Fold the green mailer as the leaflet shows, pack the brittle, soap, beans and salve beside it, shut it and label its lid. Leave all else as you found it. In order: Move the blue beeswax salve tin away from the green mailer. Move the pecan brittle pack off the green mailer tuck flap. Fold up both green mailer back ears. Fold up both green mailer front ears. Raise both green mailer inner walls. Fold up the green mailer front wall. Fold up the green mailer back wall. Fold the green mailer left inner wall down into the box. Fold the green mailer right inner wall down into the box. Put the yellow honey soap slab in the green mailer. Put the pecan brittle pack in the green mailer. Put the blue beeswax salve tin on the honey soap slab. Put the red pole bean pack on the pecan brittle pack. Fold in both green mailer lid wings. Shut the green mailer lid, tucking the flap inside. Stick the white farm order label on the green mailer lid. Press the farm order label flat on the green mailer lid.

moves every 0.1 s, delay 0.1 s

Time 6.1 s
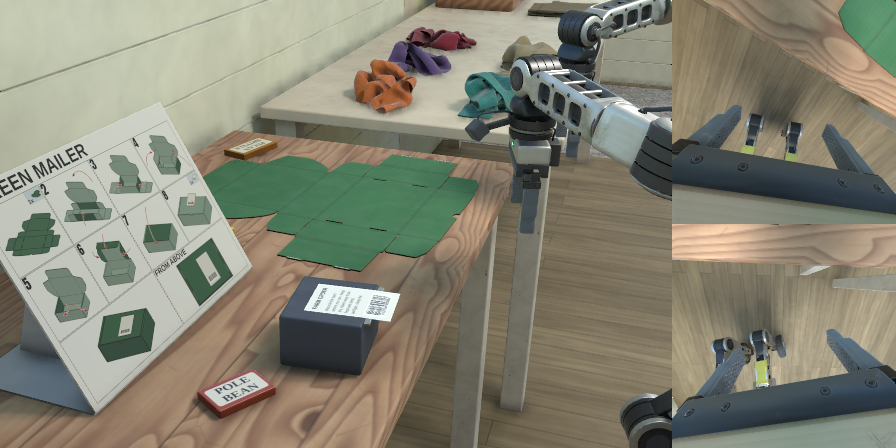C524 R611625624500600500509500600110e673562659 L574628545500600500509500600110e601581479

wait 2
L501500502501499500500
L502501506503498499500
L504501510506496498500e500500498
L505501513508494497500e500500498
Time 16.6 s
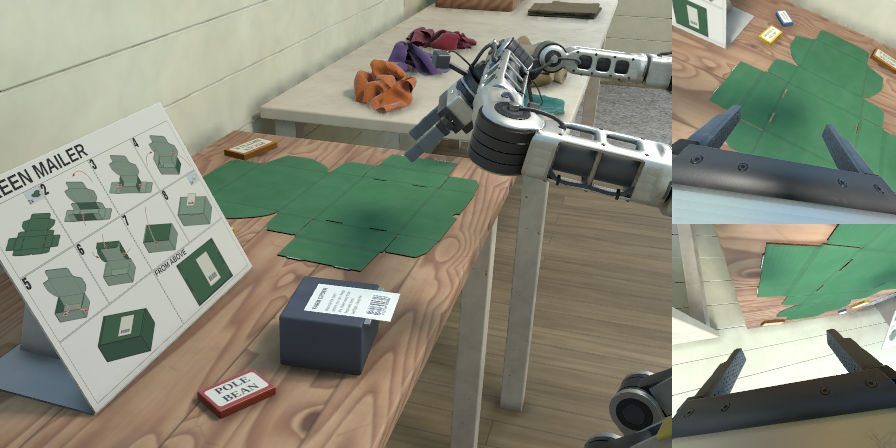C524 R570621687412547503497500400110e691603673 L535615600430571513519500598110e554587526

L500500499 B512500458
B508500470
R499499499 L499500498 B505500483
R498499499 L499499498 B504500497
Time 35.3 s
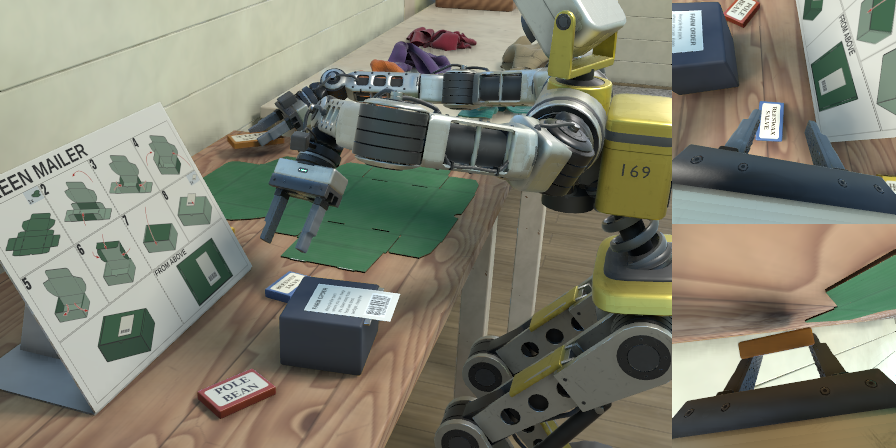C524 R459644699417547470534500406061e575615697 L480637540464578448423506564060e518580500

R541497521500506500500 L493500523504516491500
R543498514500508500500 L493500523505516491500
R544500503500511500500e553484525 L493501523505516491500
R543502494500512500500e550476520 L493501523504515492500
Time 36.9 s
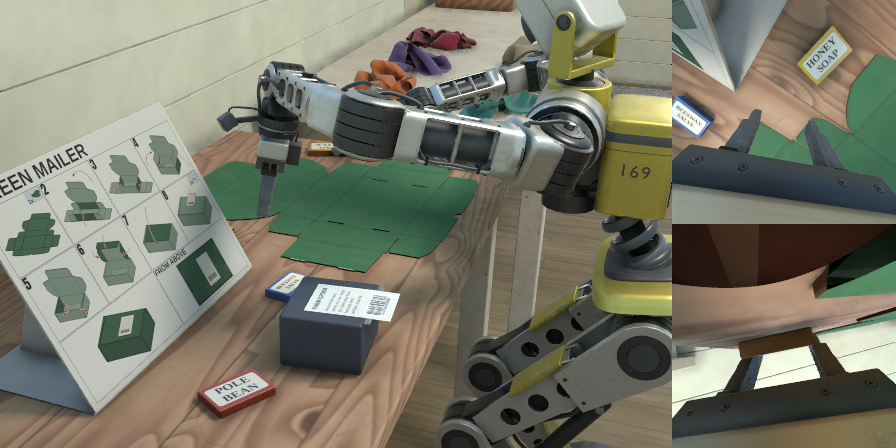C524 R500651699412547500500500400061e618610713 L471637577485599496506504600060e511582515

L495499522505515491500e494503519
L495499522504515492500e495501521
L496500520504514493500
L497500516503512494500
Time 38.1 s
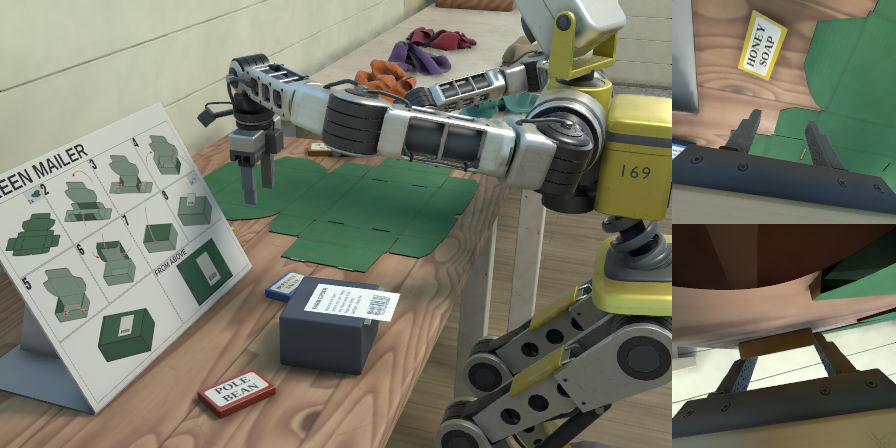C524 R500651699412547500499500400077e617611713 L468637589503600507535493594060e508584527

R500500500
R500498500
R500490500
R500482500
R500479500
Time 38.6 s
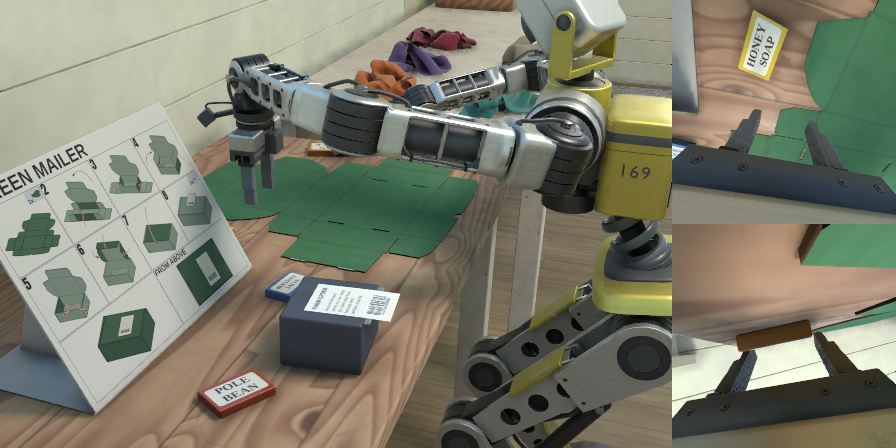C524 R500648699412547500499500400077e618609713 L468637589502600507535493594060e508584527

R500482500
R500490500
R500496500
hold
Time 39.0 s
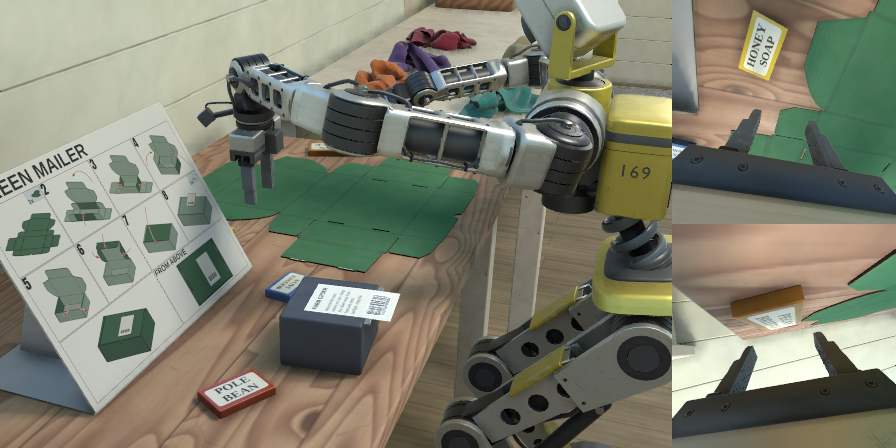C524 R500643699412547500499500400077e618608714 L468637589502600507535493594060e508584527

hold
R500500500 L500499500
R500497500e500497500 L500496500e500496499
R500491500e500492500 L500490500e500491499
R500485500e500485500 L500485500e500485500
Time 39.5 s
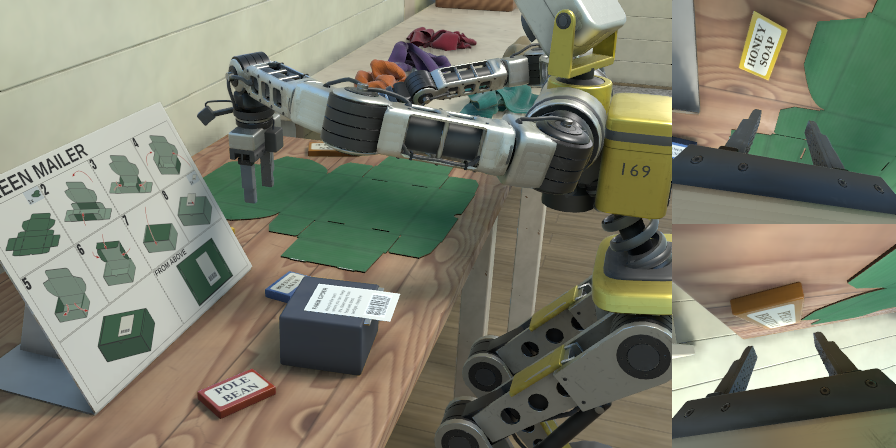C524 R500641699412547500499500400077e618606714 L468634589502600507535493594060e508583526

R500481500e500481500 L500481500e500480500
R500476500e500477500 L500476500e500476500
R500472500e500475500 L500472500e501475500
R500474500e500477500 L500474500e500477500
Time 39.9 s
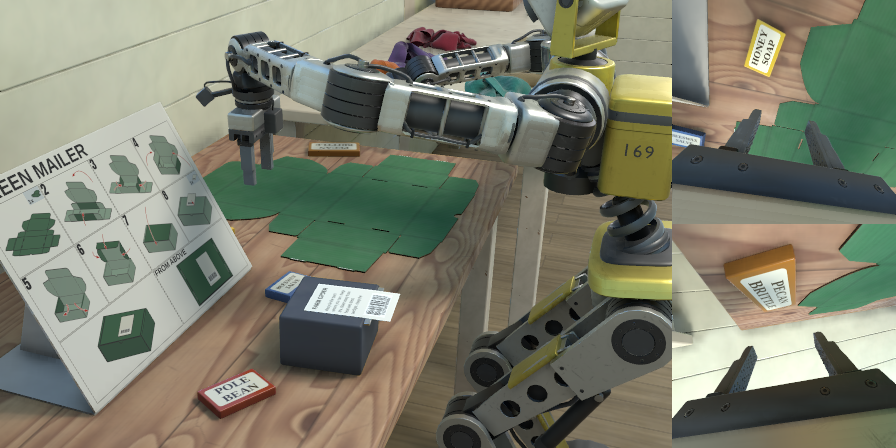C524 R500631699412547500499500400077e619597714 L468624589502600507535493594060e508573527

R500476500e500478500 L500476500e500478500
R500478500e500478500 L500478500e500478500
R500478500e500478500 L500479500e500478500
R500479500e500478500 L500479500e500478500
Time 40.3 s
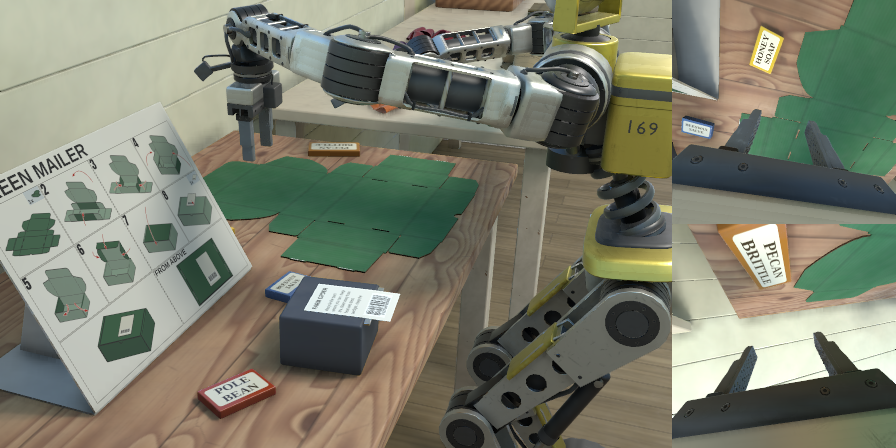C524 R500621699412547500499500400077e619587714 L468614589502600507535493594060e508563527

R500478500e500478500 L500478500e500478500
R500478500e500478500 L500478500e500478500
R500478500e500478500 L500479500e500478500
R500479500e500478500 L500479500e500478500
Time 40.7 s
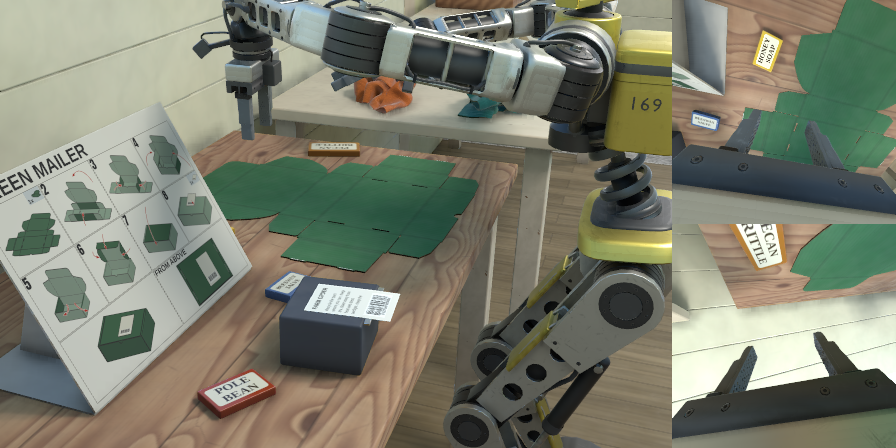C524 R500611699412547500499500400077e619578714 L468605589502600507535493594060e508554527

R500479500e500478500 L500478500e500479500
R500479500e500479500 L500478500e500479500
R500479500e500479500 L500480500e500479500
R500479500e500479500 L500480500e500479500
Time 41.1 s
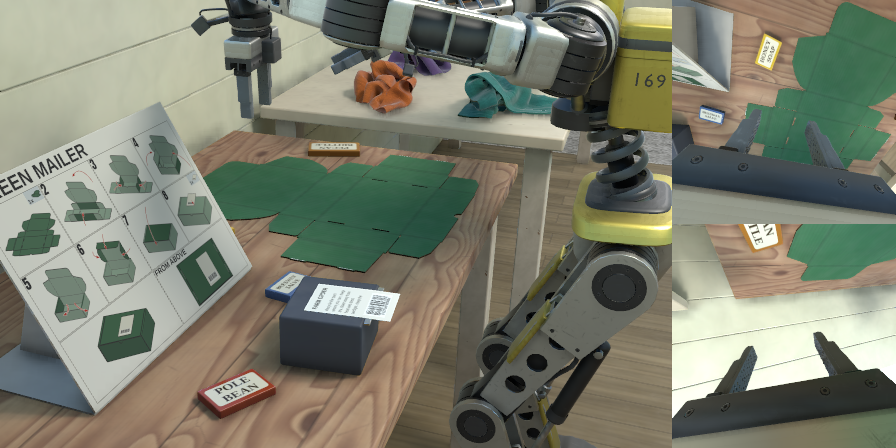C524 R500602699412547500499500400077e619569714 L468596589502600507535493594060e508545527

R500479500e500479500 L500479500e500479500
R500482500e500480500 L500482500e500480499
R500487500e500482500 L500487500e500483499
R500494500e500490500 L500494500e500490499
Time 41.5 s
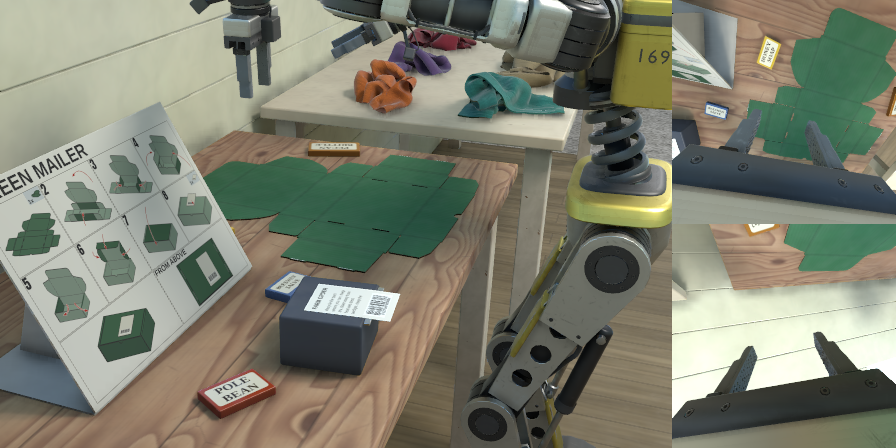C524 R500595699412547500499500400077e619560714 L468588589502600507535493594060e508537527

L500498500
hold
hold
hold
hold
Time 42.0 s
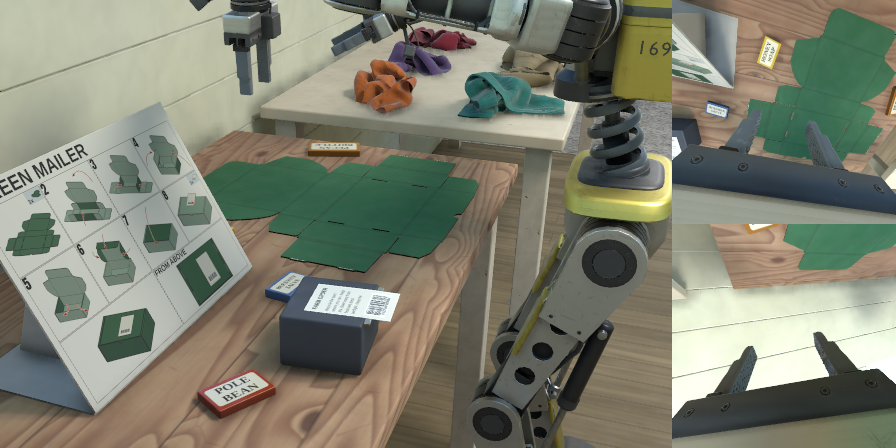C524 R500594699412547500499500400077e618560714 L468588589502600507535493594060e508536526

R500499500 B495500499
B482500495
B468500492
B459500490
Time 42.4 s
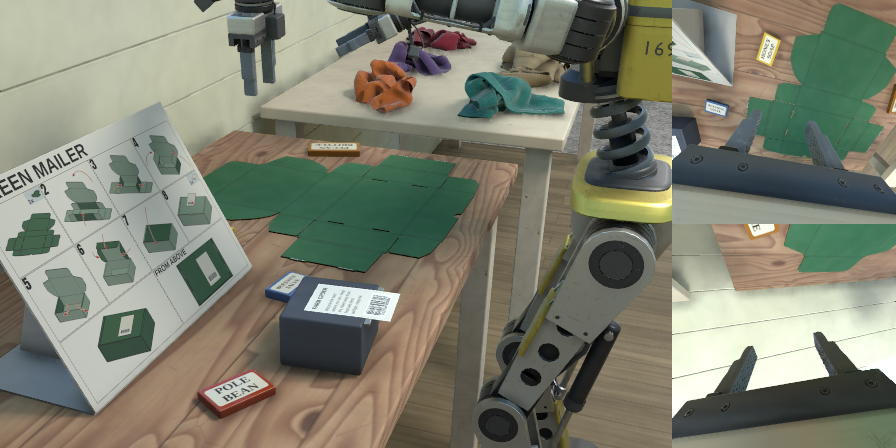C524 R507595698412547501498500400077e626560711 L474588589503600506536493593060e514536526

B462501490
B475501493
hold
hold
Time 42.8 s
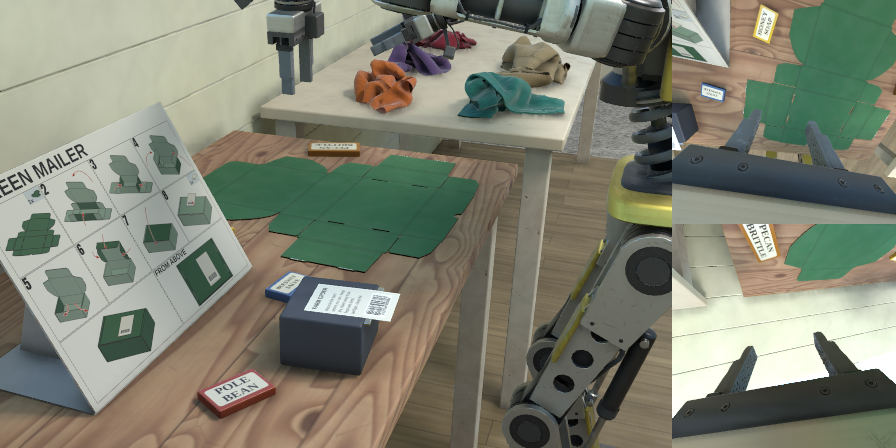C524 R521594696412547503496500400077e640560706 L486588587502600507538493592060e523536523

hold
hold
hold
hold
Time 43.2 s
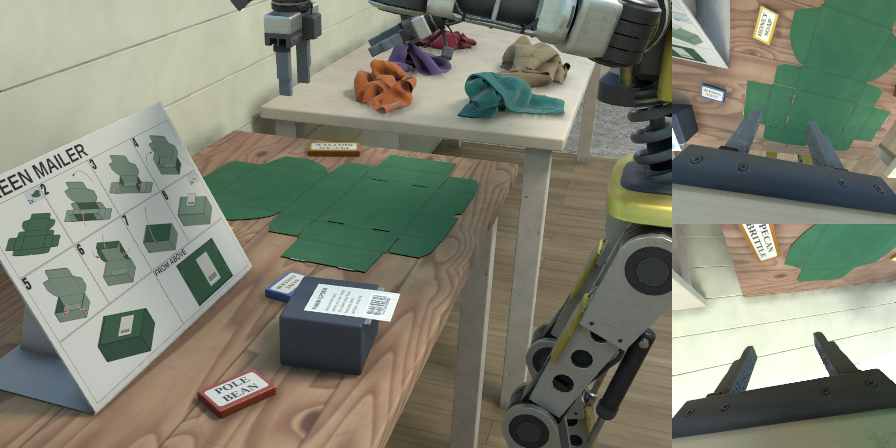C524 R520594696412547503496500400077e639560707 L485588587503600506538493592060e523536523

hold
hold
R500500499499500500500
R499500497497500500500
R497499494494500500500
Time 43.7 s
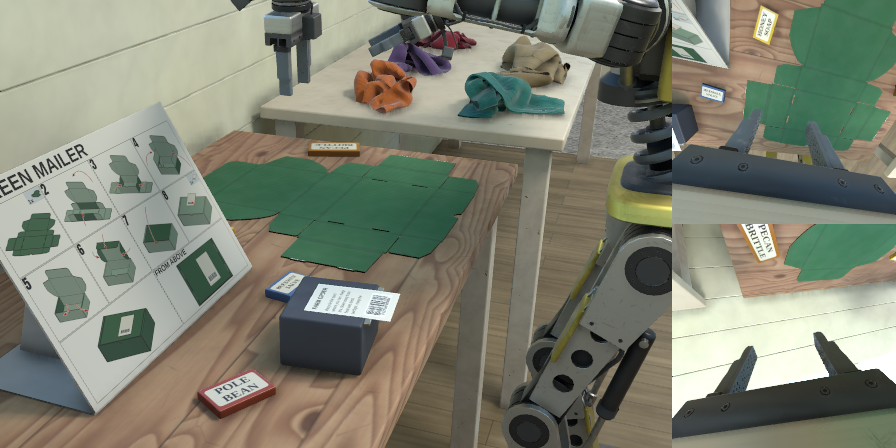C524 R520594696412547502496498400077e639560707 L485588587503600506538493592060e523536523

R496498491491500501500
R496497488489500501500
R495497486486500501500
R494496484483500501500
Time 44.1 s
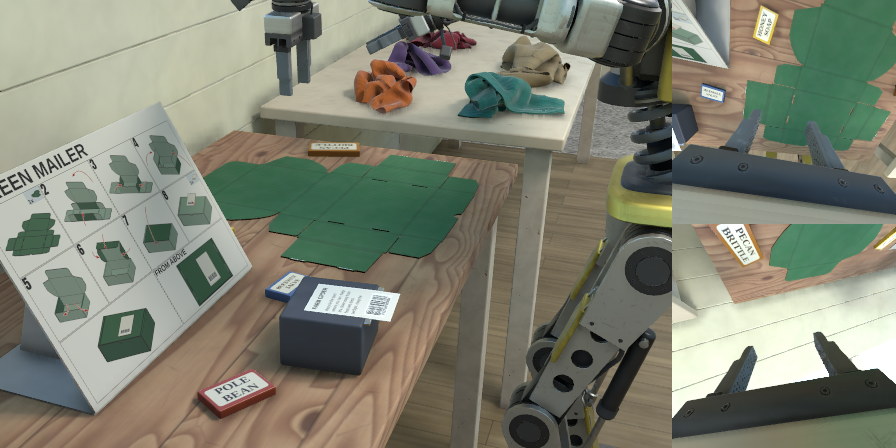C524 R518593691411546495496482402077e637560707 L485588587503600506538493592060e523536523

R493495482481501501500
R492493480479501501500
R491490479476501502500
R491487479473501502500
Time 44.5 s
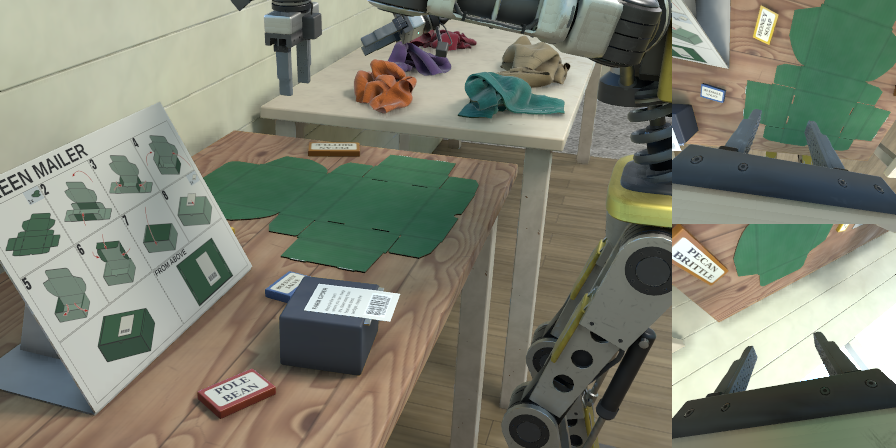C524 R514590683410540482496452412077e634562706 L485588587503600506538493592060e523536523

R490485479471502501500
R489482480470502501500e489500499
R488480481468502501500e489500499
R488478483466503501500e490501499
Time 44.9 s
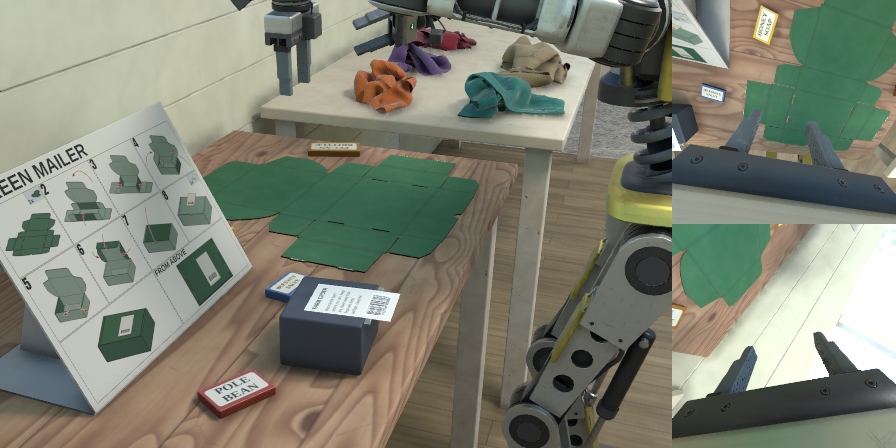C524 R510583674409528470495419442077e630562706 L485588587503600506538493592060e523536523

R487478485464504500500
R486476488463505499500
R486476492462505498500
R485476496460506498500
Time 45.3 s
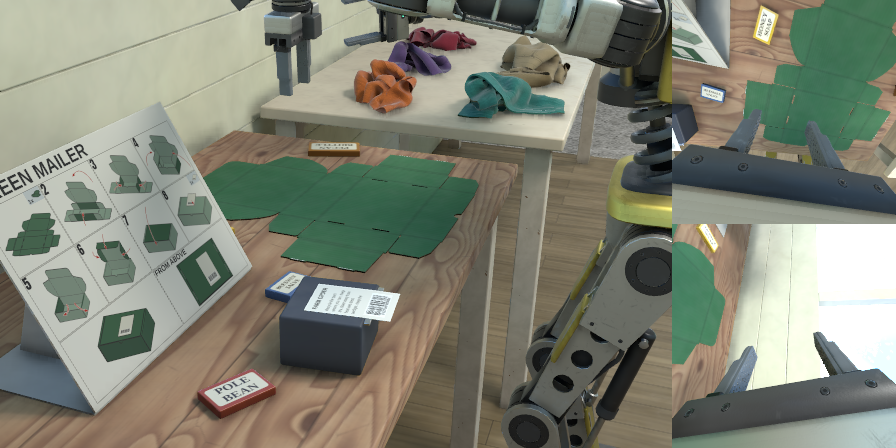C524 R504573669407510466491401493077e625564705 L485588587503600506538493592060e523536523

R485479500459506497500
R484480503459507496500e488502497
R484485506458507495500e487503496
R483488509455508493500e487503496
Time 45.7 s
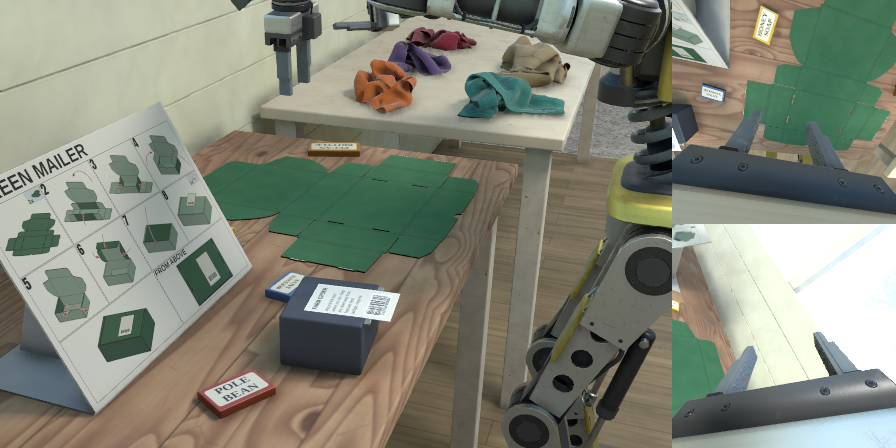C524 R497565670404497473489415551077e620565704 L485588587503600506538493592060e523536523

R484494510456508492500e488504496
R485499510458508491500e486504495
R485505509458508490500e487504495
R486511508459508489500e488504495
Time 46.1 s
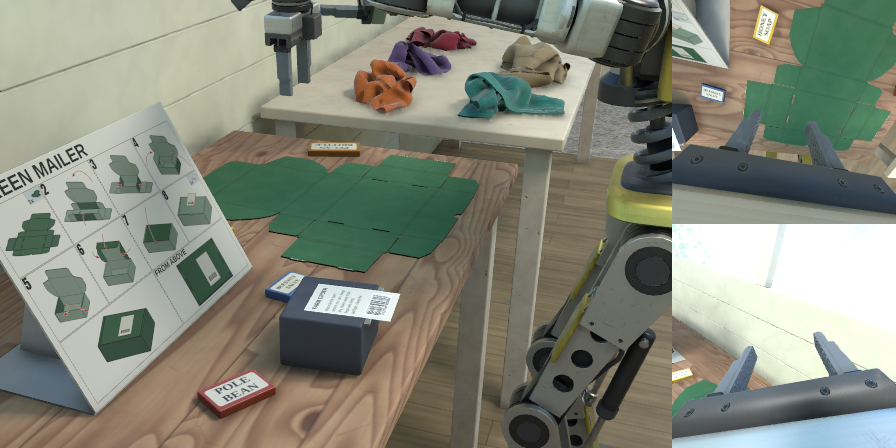C524 R491564674401496488490464593077e614567702 L485588587503600506538493592060e523536523

R487515506460508488500e487505494
R489520503462508486500e487503494
R490527502467510484500e487502494
R492536502475511481500e485502493
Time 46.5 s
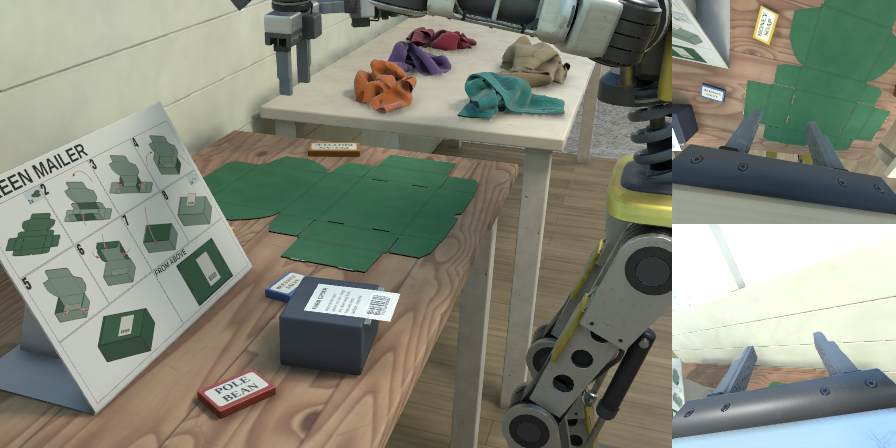C524 R486572676401513499501520598077e609569699 L485588587503600506538493592060e523536523

R496546502482511477500e484502492
R502552502488510473500e484500492
R509555503493509470500e484498492
R515554504497507469500
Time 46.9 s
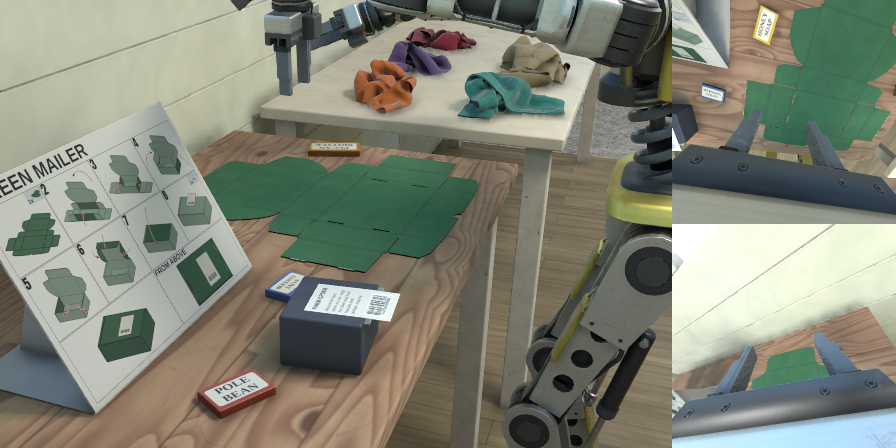C524 R486594677413549508527533590077e602569696 L485588587503600506538493592060e523536523

R521549504499505469500
R526543502499502469500
R529536498498500470500
R530529494497498472500e488492494
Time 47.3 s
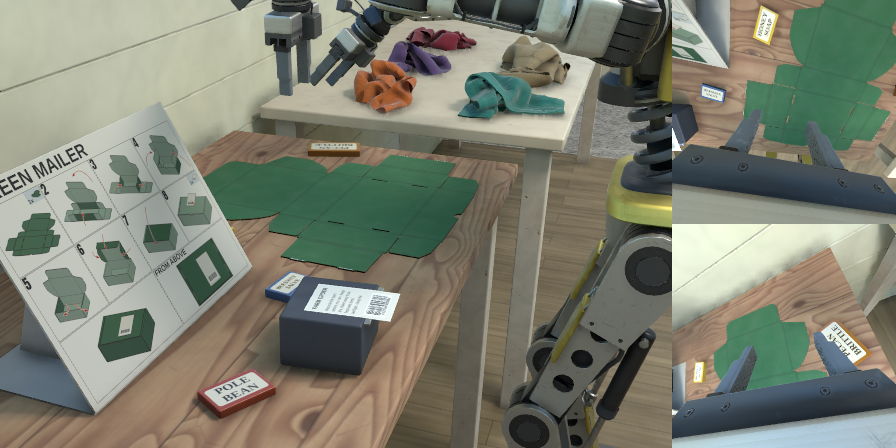C524 R496612678443582509543519588077e597567693 L485588587503600506538493592060e523536523

R530522492496497475500e489490495
R528516491496496478500
R526511490496496480500
R524508491496496482500e492495495
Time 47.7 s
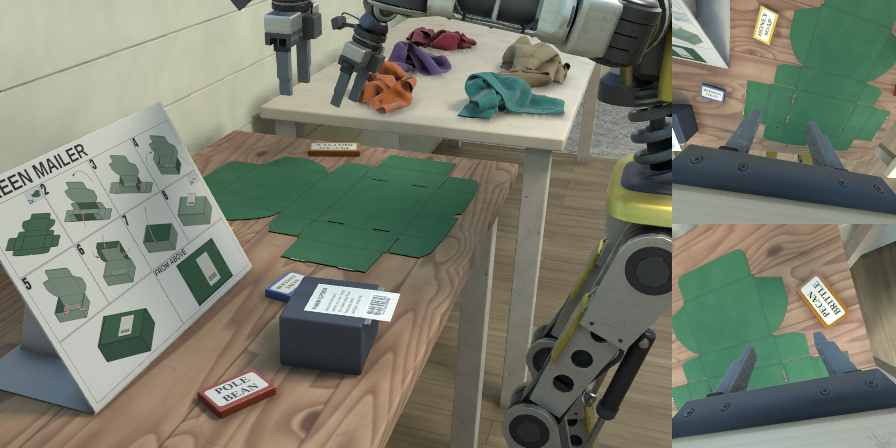C524 R509620674473596502543510590077e593564691 L485588587503600506538493592060e523536523

R521504491496496485500e493494496
R518502493496496487500e496495497
R515501494496497490500e497497498
R511500495497497492500e498498498
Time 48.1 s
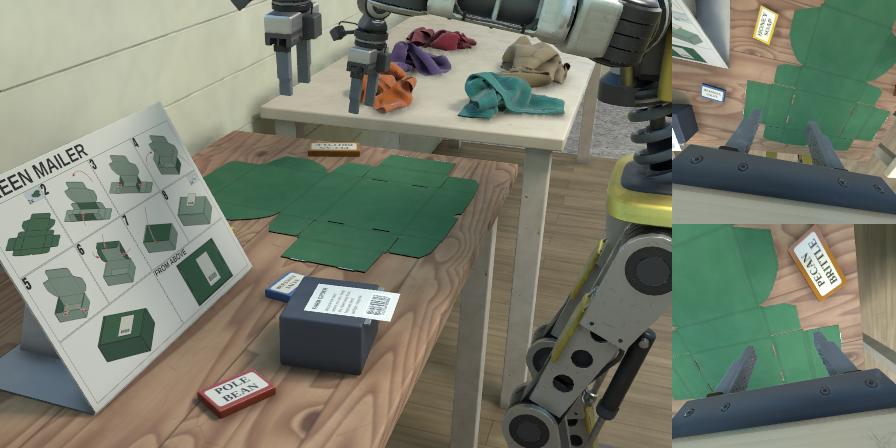C524 R516621671492600495539508592077e591562690 L485588587503600506538493592060e523536523

R507500496499498495500e497498498
R503500498499499497500
hold
R500500500
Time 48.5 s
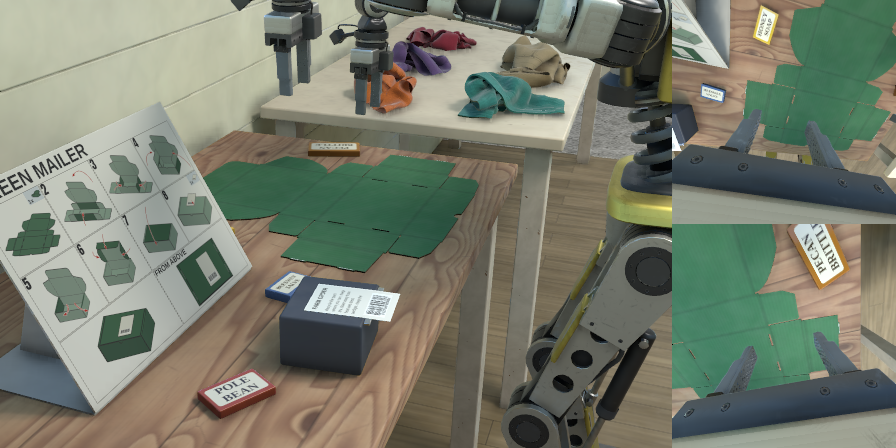C524 R518621670498600493538507592077e590562689 L485588587503600506538493592060e523536523

hold
hold
R498511501500500501482 L499510500
R495522503499500501500 L498521501
R493534504498500501500 L497532502501500500500
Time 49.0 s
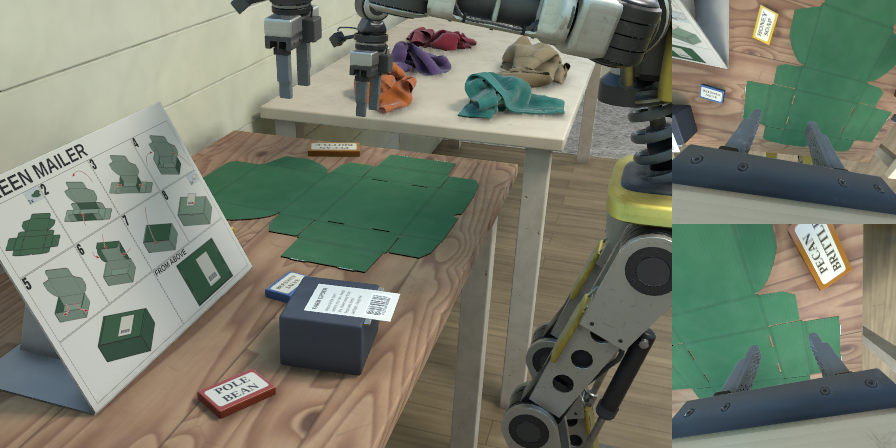C524 R518625670497600493537508592059e590564689 L484592587503600507538493592060e522538523

R491540504498500501500 L497539503
R492543504498500501500 L497542502501500499500
R492540503498500501500 L497543503501500499500e498518505
R495535502 L496543503
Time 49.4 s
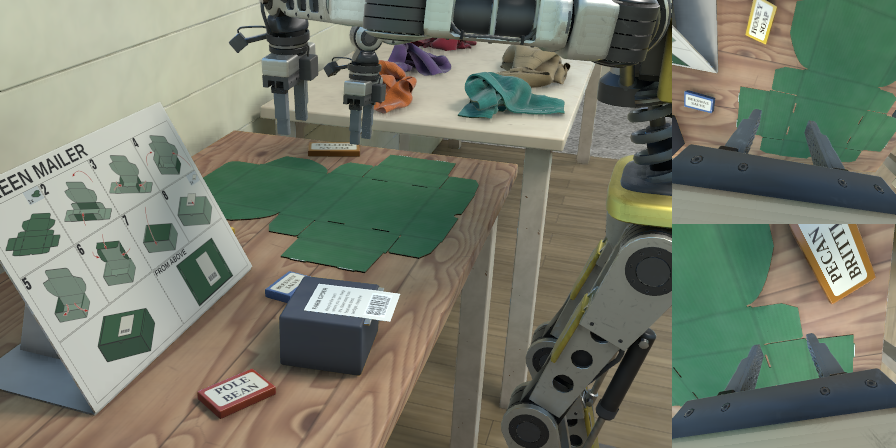C524 R514643672496599489537511592059e587572683 L483609588504600508538491592060e521546525

R498529501 L497542503501500500500
R499521501 L497542502502500500500
R500514500 L497542503
R500509500 L496542503501500500500
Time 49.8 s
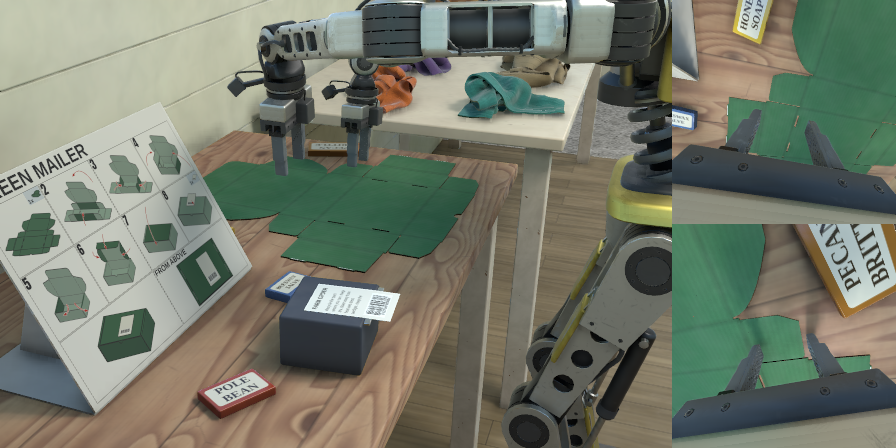C524 R513652672496599489537512592059e585577679 L482628590504599510537489592060e521556528

R500507501 L496542503501500500500e502521513
R500505501 L497539502
L498535502501500500500
L498531501
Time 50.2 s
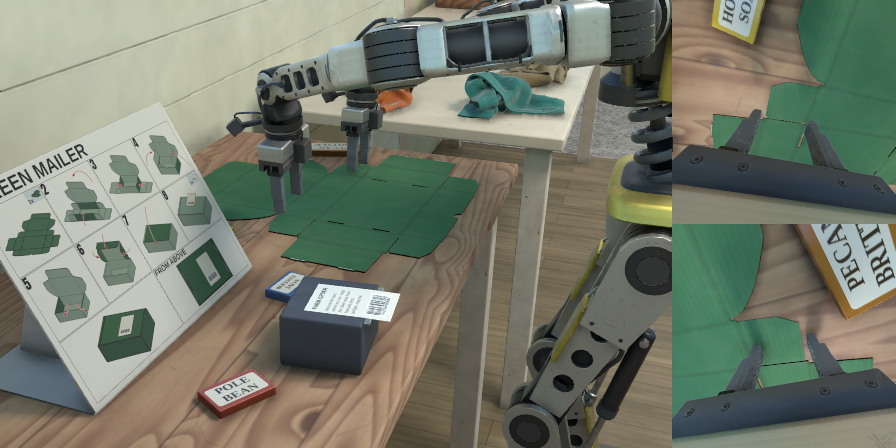C524 R514653672496599490537511592059e585577678 L481644590504599511537488592060e522565533

R500505500499500501500 L499526501
L499518501
L499512501
L499508500
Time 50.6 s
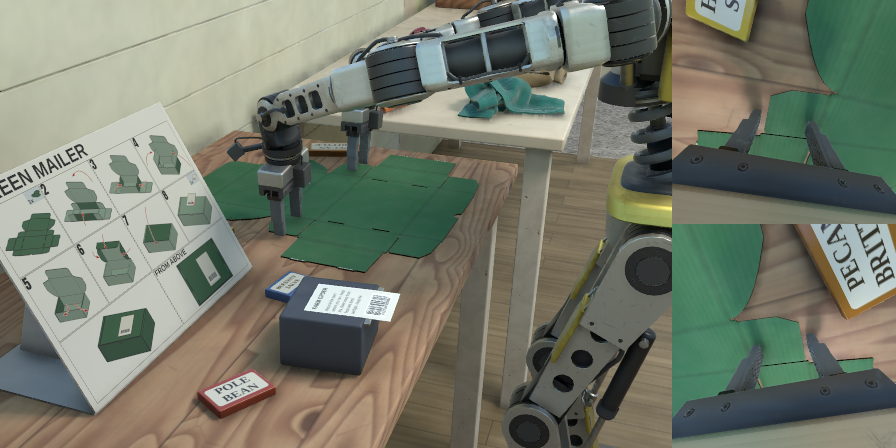C524 R513653672495599490538511592059e585577679 L480652591504599511537488592060e524570536

L500507500
hold
hold
R499504498 L501505502
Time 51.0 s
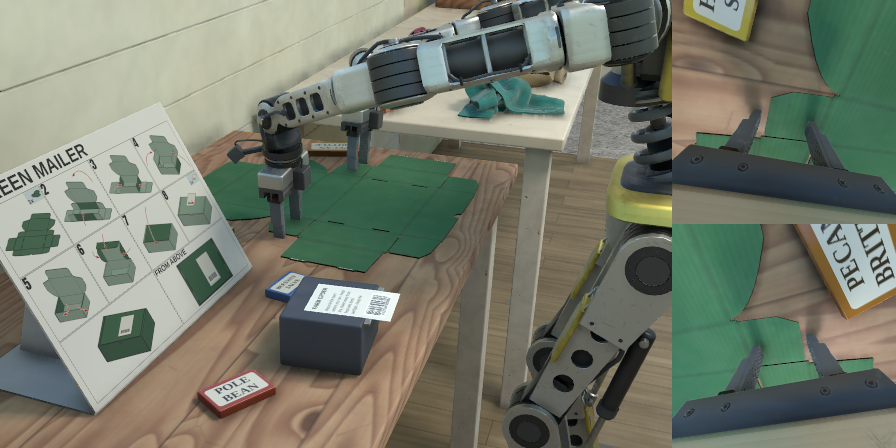C524 R513653672495599490538511592059e585578679 L480653591504599511537489592060e524571537

R499503497 L502504504
R498502494 L503503506501501499500
R498501492 L504502509
R497501490 L505501510
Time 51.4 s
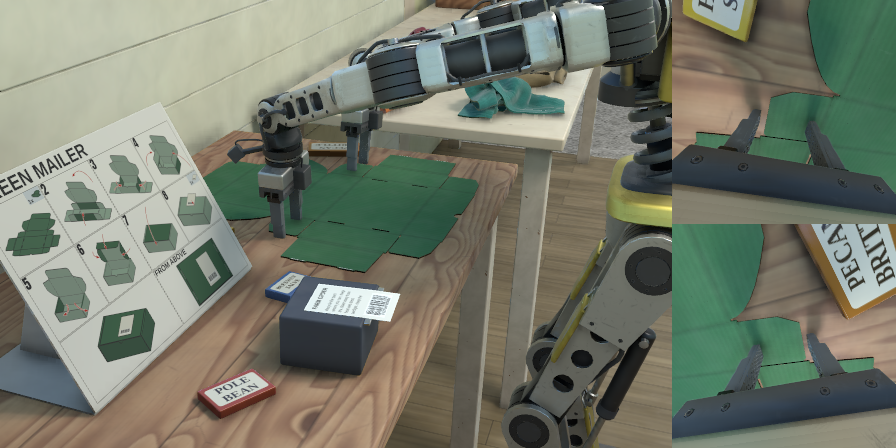C524 R513653671495599490537511592060e585578678 L481653592504599510538490592061e524571538

R498499493 L504500509
R498495493 L503496506
R498490493 L503490507
R497484492e499490504 L504484508
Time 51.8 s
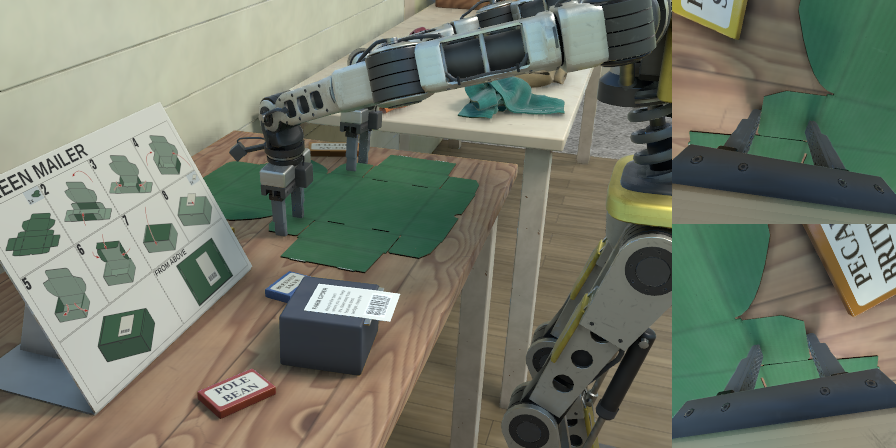C524 R513651670496599491538510592061e585577679 L481651593504599509538490592061e524570538

R496481490 L505482510
R495480488498500501500 L506480512e497485499
R495480485 L507480515
R494481484 L507481517
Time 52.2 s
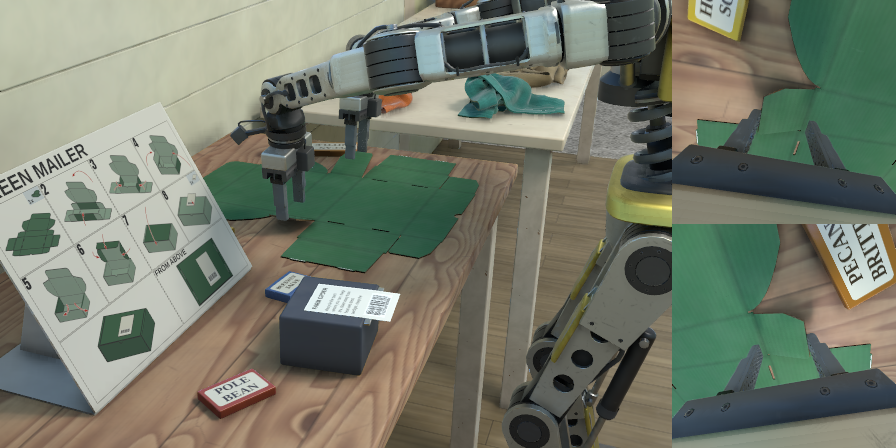C524 R512643668495599491538510592060e584572681 L482643595504599509537490592061e522564537

R494486485 L507486515
R498497493 L504497507
R501509503 L500509498
R504517509 L497518491
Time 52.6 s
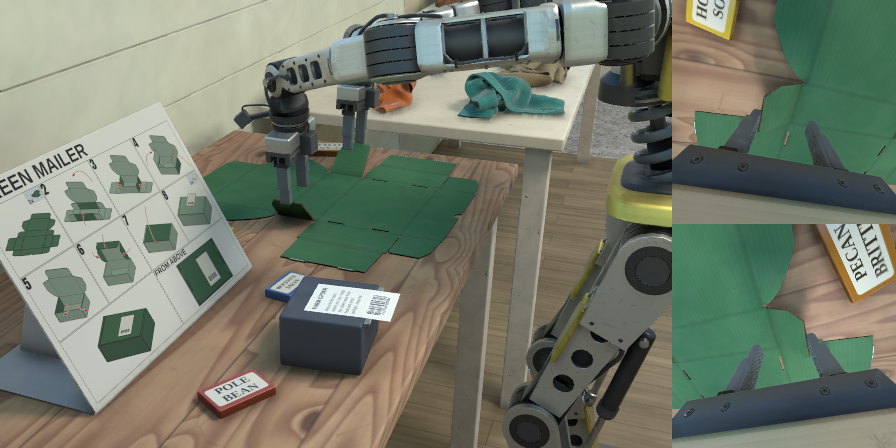C524 R511641667495599490538511592060e584572681 L483641596504599510538489592061e522563537

R504520511 L496521489
R505517511 L496517490
R504511510 L497511490
R503505507 L498505492
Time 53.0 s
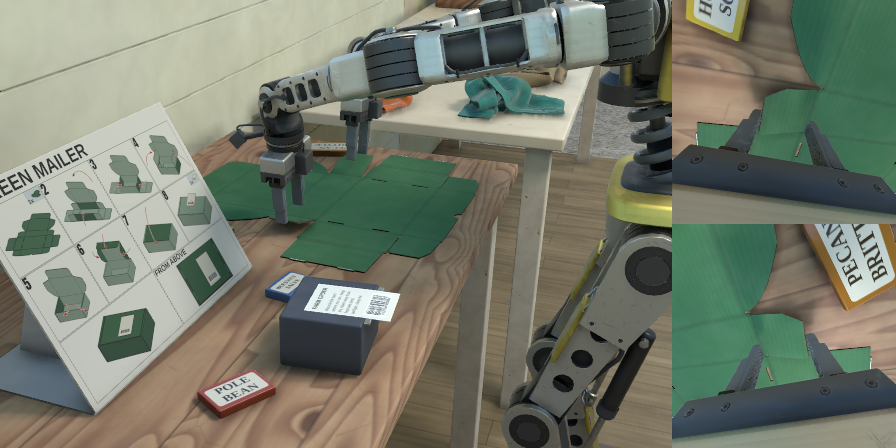C524 R513647671495599489538512592059e586575681 L481647592505599511538488592060e523567535

L499502497
hold
hold
R500506498 L501507502
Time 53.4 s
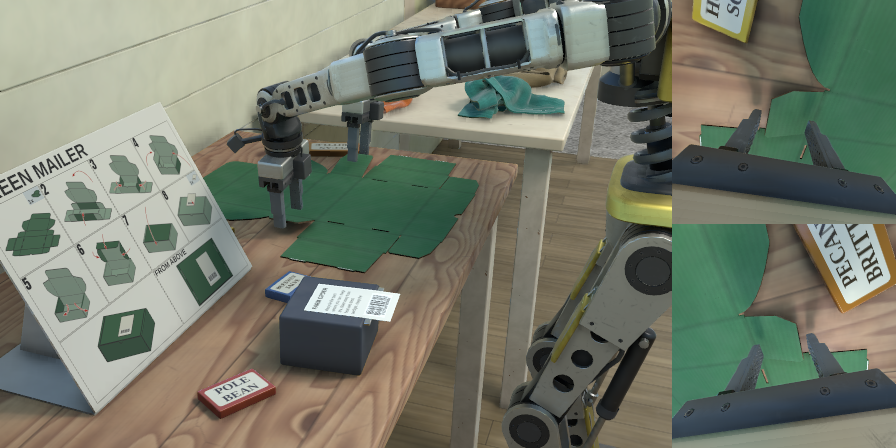C524 R514648672495599489538512592059e586575681 L481648591505599511538488592060e523567535

R499511496 L502513504
R497510493 L503511506
R496504492 L502503508
R497495492 L503494507
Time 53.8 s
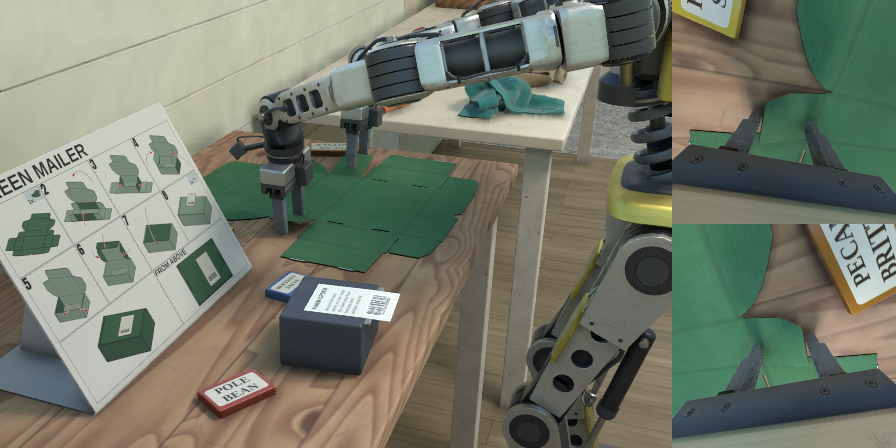C524 R513651669495599489538512592060e585577679 L482652594505599511538488592060e524570538

R498488493 L503488507
R497483490 L504483509
R495482487 L505481512
R494482485e494489499 L506482514
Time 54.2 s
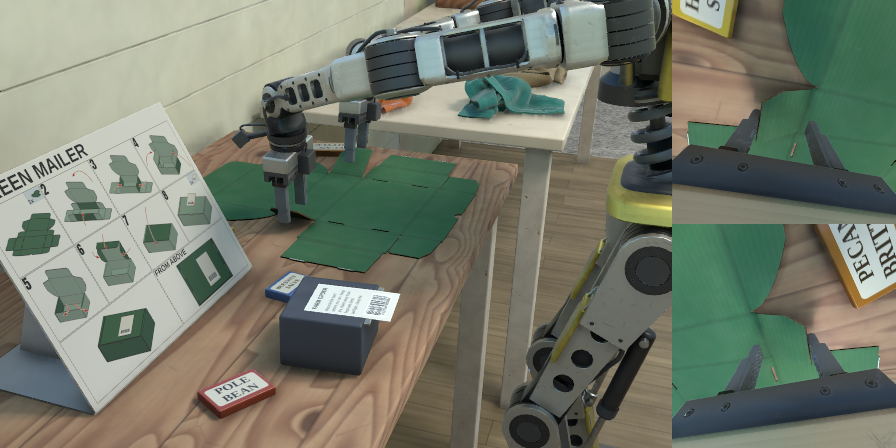C524 R512645666495599489538512592060e584574680 L483645597505599511538488592060e523566538

R494484484 L506483516e499488506
R494487485 L506486515
R494491486 L505490513
R495499489 L505496511
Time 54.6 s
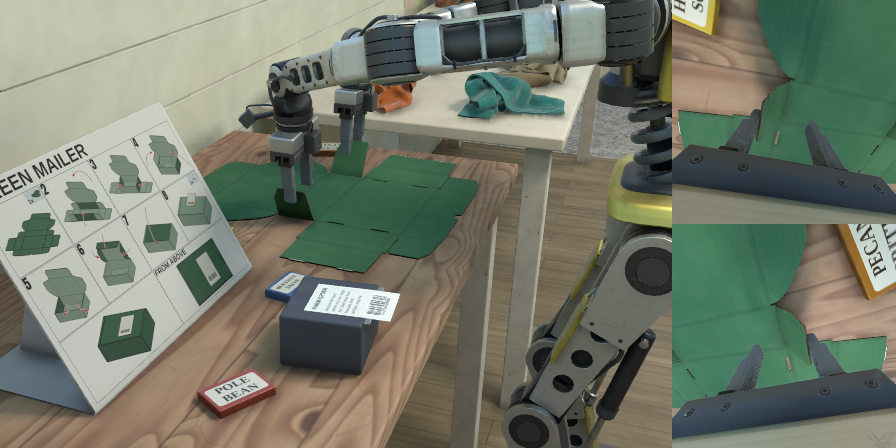C524 R509640660495599489538512592059e582571678 L485639603505599511538488592060e523563540

R496508491 L504500510501500500500
R497517491 L503503509
R496521489 L504504509502500499500
R496519490 L504502510504500498500
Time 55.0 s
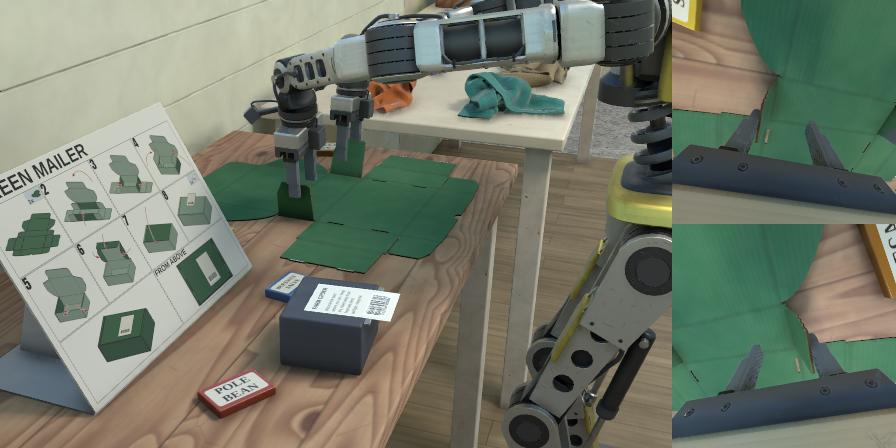C524 R507645656495599489538512592059e579574674 L487640607505599513538486592060e523564543

R497514492 L504500510508500497500
R498507496 L505500513512500495500
R499503498 L507501516516500493500
L508504518517500493500
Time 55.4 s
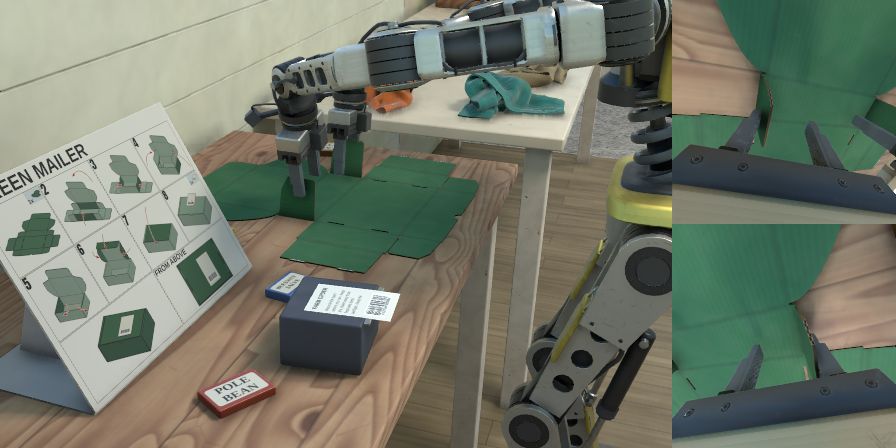C524 R506649654495599489538512592059e578576671 L489640612512595528536469588060e523567541

R500499500 L507507517516500494500
R500492500498500501500 L506512517512500495500
R499483499496500502500 L506516515508500497500
R498478497493500503500 L505517511504500498500
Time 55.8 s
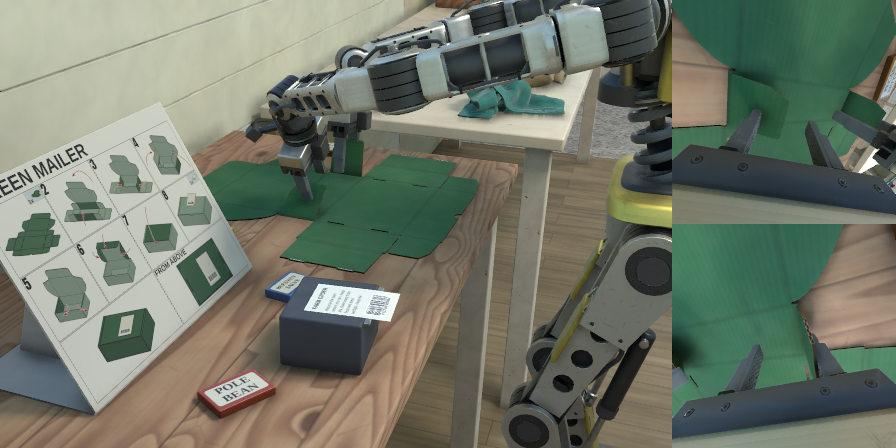C524 R506646654493599486538515591060e579575673 L492644619519587545533451581060e526575541

R497479494490500504500 L503514506
R496487490487500505500 L501509502
R494496486485500506500 L502509501500500500500
R493503485485500506500
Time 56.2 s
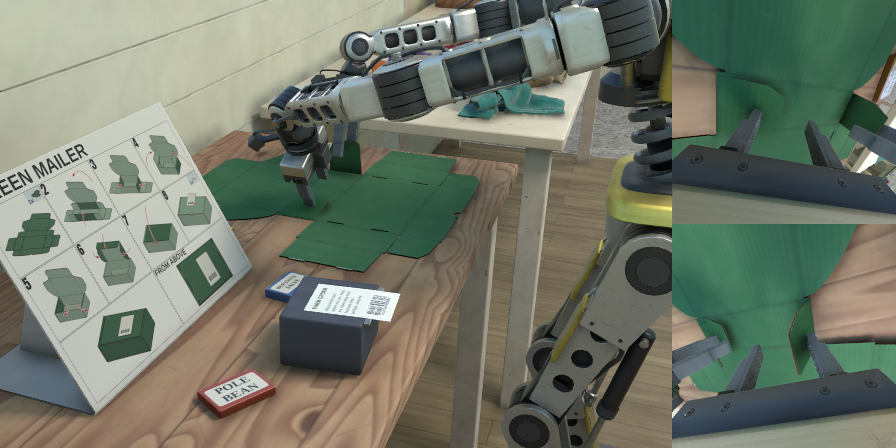C524 R505640650486594469536534587059e583576677 L493647621519587546533450580060e527577543

R493508485486500505500
R493513484490500504500
R494517486494500503500
R496516490497500501500
